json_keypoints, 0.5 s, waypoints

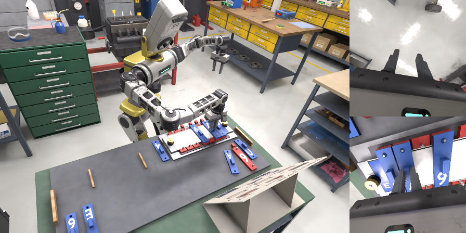R 461 -24 66, 1 0 -100, -50 -86 0, 13. L 276 399 184, 0 0 -100, -100 10 0, 40. Base. Camera 712 -917 860, -38 68 -63, 84 53 7
{"right": {"points": [459.6, -24.2, 185.5, 469.2, -10.1, 65.6, 452.5, -38.8, 65.5]}, "left": {"points": [275.7, 399.5, 303.7, 245.5, 402.1, 183.7, 305.5, 396.2, 183.6]}, "base": [0.0, 0.0, 0.000]}

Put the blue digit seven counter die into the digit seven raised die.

{"right": {"points": [459.0, -25.2, 183.9, 473.0, -3.7, 64.2, 448.7, -45.4, 63.6]}}
